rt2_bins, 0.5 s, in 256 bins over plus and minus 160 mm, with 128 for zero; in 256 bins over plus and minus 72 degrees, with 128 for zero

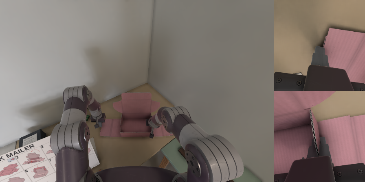R 492 -108 20, 47 0 -88, 1 -100 0, 6. L 475 287 20, -1 4 -100, 3 -100 -4, 0. Base. Camera 22 3 822, 72 0 -69, 1 -100 0

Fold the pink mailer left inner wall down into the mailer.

0 127 128 128 128 128 128 255 129 115 157 128 128 128 255 128 128 128
